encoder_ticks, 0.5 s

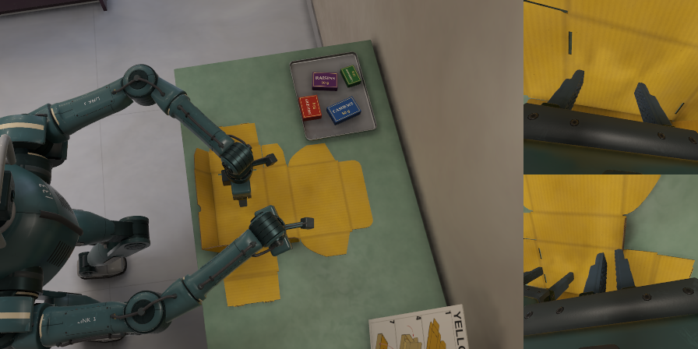R joints 97 3 -85 36 96 -84 15, 648 -28 905, 15 23 -96, 33 -93 -17, 14. L joints 100 21 -101 70 102 -86 50, 560 116 844, 0 0 -100, 5 -100 0, 74. Torso joints 246. Base. Camera 603 -390 2215, 1 37 -93, 100 -7 -2
3152,2079,1078,2460,3143,1094,2224,14,3187,2289,894,2841,3204,1066,2618,74,246,0,0,2048

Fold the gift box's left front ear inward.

3171,2047,1068,2542,3117,1001,1952,76,3249,2472,943,3033,3287,958,2648,12,248,0,0,2048
